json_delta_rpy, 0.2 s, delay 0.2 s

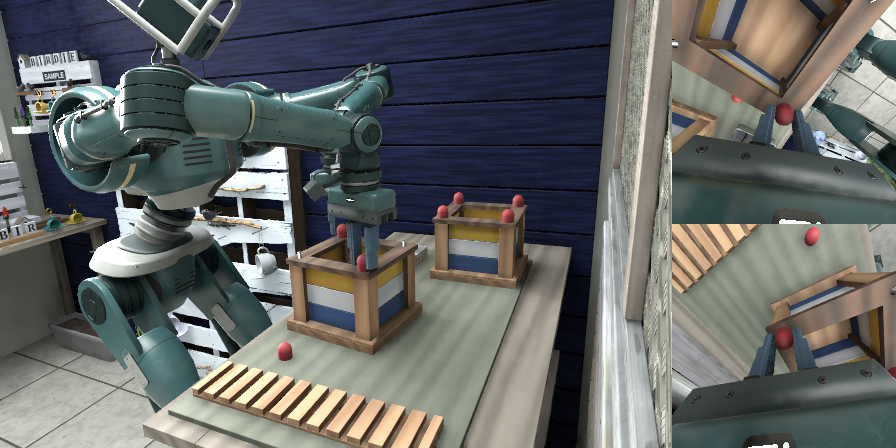R 483 -74 172, 1 0 -100, -95 32 -1, 25. L 360 86 171, 0 1 -100, -97 -24 0, 25. Base. Camera 820 -774 451, -47 84 -27, 88 47 -6

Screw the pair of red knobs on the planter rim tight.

{"right": {"grip": 0.13}, "left": {"position": {"x": 0.3, "y": 0.0, "z": -0.4}, "rotation": {"roll": 0.1, "pitch": 0.0, "yaw": -0.2}, "grip": 0.13}}
